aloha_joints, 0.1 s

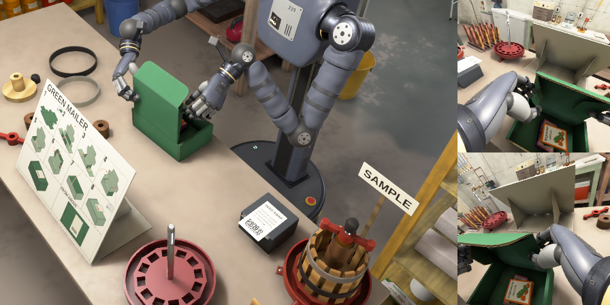R joints 36 40 -35 96 80 -48 35, 586 -104 151, -11 80 -59, 99 14 1, 1, tips 15 41 123, 21 56 124, 5 56 123, -12 57 121, -27 57 109. L joints 23 8 -42 128 -20 -102 99, 506 42 177, 53 -46 -71, -66 -75 1, 27, tips 13 -26 123, 21 -69 124, 4 -65 125, -12 -64 122, -27 -67 109. Torso joints 688. Base. Camera 1145 918 1140, -47 -50 -73, -79 61 10
[0.407, 0.132, -0.739, 2.236, -0.343, -1.779, 1.736, 0.28, 0.013, -0.026, 0.123, 0.021, -0.069, 0.124, 0.004, -0.065, 0.125, -0.012, -0.064, 0.122, -0.027, -0.067, 0.109, 0.637, 0.693, -0.617, 1.667, 1.400, -0.833, 0.609, 0.01, 0.015, 0.041, 0.123, 0.021, 0.056, 0.124, 0.005, 0.056, 0.123, -0.012, 0.057, 0.121, -0.027, 0.057, 0.109, 0.688, 0.000, 0.000, 0.000]

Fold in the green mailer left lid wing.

[0.356, 0.265, -0.603, 2.325, -0.125, -1.671, 1.639, 0.38, 0.015, -0.020, 0.124, 0.017, -0.077, 0.123, 0.004, -0.074, 0.125, -0.012, -0.074, 0.122, -0.027, -0.076, 0.109, 0.636, 0.685, -0.628, 1.664, 1.387, -0.835, 0.616, 0.00, 0.012, 0.060, 0.114, 0.020, 0.046, 0.120, 0.005, 0.045, 0.116, -0.011, 0.053, 0.119, -0.027, 0.057, 0.109, 0.687, 0.000, 0.000, 0.000]
